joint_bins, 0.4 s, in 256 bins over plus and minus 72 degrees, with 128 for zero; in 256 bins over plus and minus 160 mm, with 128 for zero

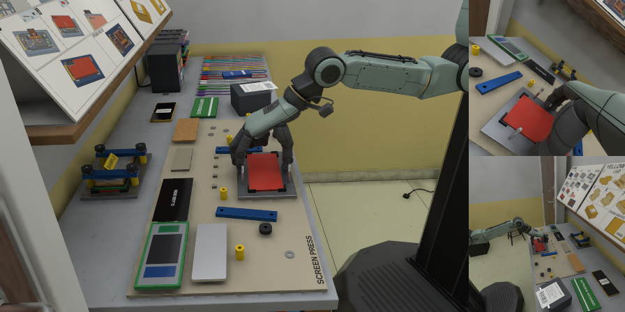R joints 11 -5 106 -6 -63 9, 547 -89 40, 3 -1 -100, 94 -33 3, 86, tips 20 3 149, 31 108 150, 8 109 150, -13 49 76. Torso joints 731. Base. Camera 853 602 504, -28 -82 -50, -94 34 -3

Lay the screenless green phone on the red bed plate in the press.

127 129 129 127 126 129 191 128 128 128 128 128 128 128 128 128 128 128 129 128 128 128 128
